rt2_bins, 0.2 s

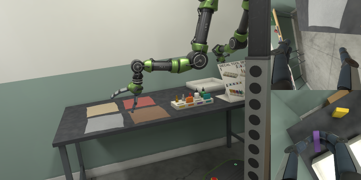R 520 -580 936, -30 -31 -90, -72 70 0, 10, tips 0 -13 145, 12 15 146, -12 14 147. L 337 695 972, 34 62 -70, -33 -62 -71, 126, tips 0 75 145, 12 -74 147, -12 -74 147. Base. Camera -679 1208 1331, 83 -50 -25, -54 -83 -12

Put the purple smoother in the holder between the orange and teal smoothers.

0 138 153 145 128 129 114 255 128 128 128 128 128 128 128 128 128 128 128 128 128 128 128 0 128 128 128 128 128 128 128 128 128 128 128 128
